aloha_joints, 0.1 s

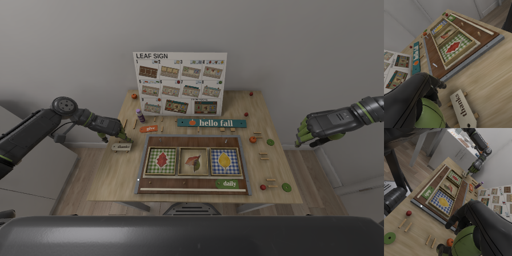R joints 68 95 -72 113 126 -75 -77, 301 -361 999, 0 0 -100, 1 100 0, 18, tips 15 23 124, 16 70 126, 6 43 74, -10 40 66, -21 39 59. L joints 30 62 -39 89 103 -76 -80, 397 322 850, 0 -1 -100, 1 100 -1, 68, tips 15 9 124, 15 -103 125, 7 -44 74, -10 -40 66, -21 -39 60. Torso joints 450. Base. Head 0 56. Camera 85 0 1407, 56 0 -83, 0 -100 0
[0.523, 1.083, -0.674, 1.556, 1.806, -1.332, -1.404, 0.70, 0.015, 0.009, 0.124, 0.015, -0.103, 0.125, 0.007, -0.044, 0.074, -0.010, -0.040, 0.066, -0.021, -0.039, 0.060, 1.188, 1.651, -1.260, 1.963, 2.201, -1.316, -1.350, 0.19, 0.015, 0.023, 0.124, 0.016, 0.070, 0.126, 0.006, 0.043, 0.074, -0.010, 0.040, 0.066, -0.021, 0.039, 0.059, 0.450, 0.000, 0.000, 0.000, 0.000, 0.976]

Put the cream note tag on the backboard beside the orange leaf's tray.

[0.544, 1.058, -0.683, 1.522, 1.796, -1.348, -1.409, 0.70, 0.015, 0.009, 0.123, 0.016, -0.103, 0.124, 0.006, -0.044, 0.074, -0.010, -0.040, 0.066, -0.021, -0.039, 0.060, 1.187, 1.622, -1.259, 1.937, 2.193, -1.324, -1.344, 0.19, 0.015, 0.023, 0.124, 0.015, 0.070, 0.125, 0.006, 0.043, 0.074, -0.010, 0.040, 0.065, -0.021, 0.039, 0.059, 0.450, -0.020, -0.002, 0.000, 0.002, 0.977]
